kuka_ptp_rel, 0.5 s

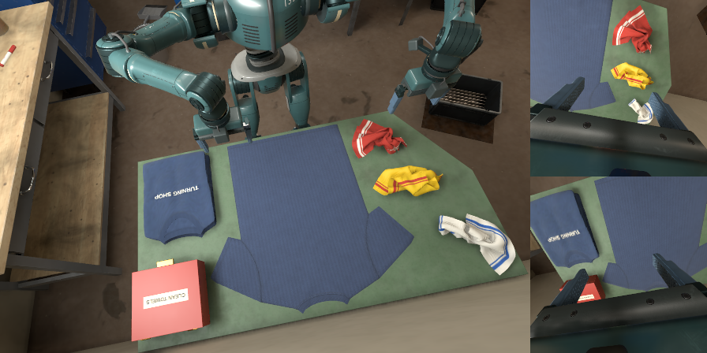R joints 116 38 -100 87 -70 98 -132, 494 -197 1206, 0 0 -100, 0 100 0, 110. L joints 124 51 -112 84 110 -97 31, 496 320 1208, 0 0 -100, 0 100 0, 110. Torso joints 485. Base. Camera 884 -116 1843, -39 0 -92, 19 98 -8

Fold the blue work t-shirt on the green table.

R: PTP_REL {A1 -0.40, A2 -0.35, A3 -0.14, A4 -1.02, A5 -0.12, A6 -0.06, A7 -0.69}
L: PTP_REL {A1 -0.50, A2 -0.72, A3 -0.07, A4 -1.04, A5 0.05, A6 0.12, A7 -0.38}
SET_base({forward 19.1, left -3.4, turn_left 0.01})
